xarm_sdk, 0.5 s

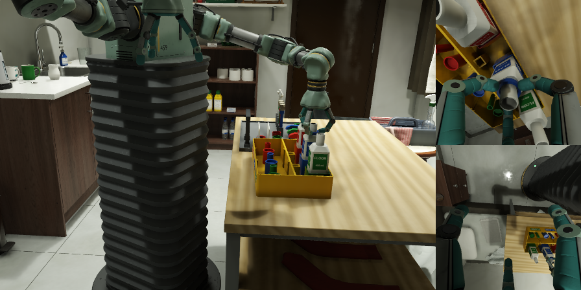R 338 -345 438, 0 0 -100, 0 100 0, 142, tips 0 -82 147, 71 41 147, -71 41 147. L 564 167 156, 0 1 -100, 90 43 0, 34, tips 0 26 132, 21 -13 132, -21 -12 132. Base. Camera 907 -1082 525, -47 82 -31, 87 50 1
right.set_servo_cartesian([338.2, -345.3, 437.7, 179.9, -0.1, 180.0])
right.set_gripper_position(850)
right.move_thumb(0.0, -81.8, 146.7)
right.move_index(70.7, 40.8, 146.7)
right.move_middle(-70.7, 40.8, 146.7)
left.set_servo_cartesian([563.8, 166.8, 155.7, 179.8, -0.8, 115.6])
left.set_gripper_position(202)
left.move_thumb(0.0, 25.8, 132.4)
left.move_index(21.3, -12.6, 131.6)
left.move_middle(-20.6, -12.5, 132.0)
base.move(0.0, 0.0, 0.0)

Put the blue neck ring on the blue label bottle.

right.set_servo_cartesian([338.7, -345.1, 437.5, 180.0, -0.1, 180.0])
left.set_servo_cartesian([564.0, 167.4, 181.6, 179.8, -0.9, 115.6])
left.set_gripper_position(241)
left.move_thumb(0.0, 29.1, 132.4)
left.move_index(23.9, -14.2, 132.0)
left.move_middle(-23.7, -14.0, 132.3)
base.move(-0.1, 0.1, 0.0)
